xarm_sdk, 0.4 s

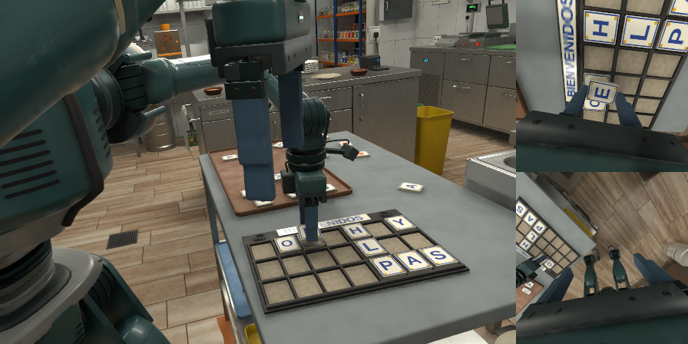R 412 -61 302, 0 0 -100, 0 -100 0, 110. L 376 254 51, -2 1 -100, 34 -94 -1, 51. Base. Camera 488 -353 404, -29 89 -36, 96 28 -9
right.set_servo_cartesian([412.3, -61.4, 301.7, 180.0, 0.0, 0.0])
right.set_gripper_position(850)
left.set_servo_cartesian([376.2, 254.2, 51.3, -179.3, 0.7, 19.7])
left.set_gripper_position(392)
base.move(0.0, 0.0, 0.0)

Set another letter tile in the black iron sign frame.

right.set_servo_cartesian([412.0, -61.2, 301.8, 180.0, 0.0, 0.0])
left.set_servo_cartesian([402.3, 218.0, 42.6, -179.3, 0.4, 26.5])
left.set_gripper_position(316)
base.move(-0.1, 0.2, 0.0)
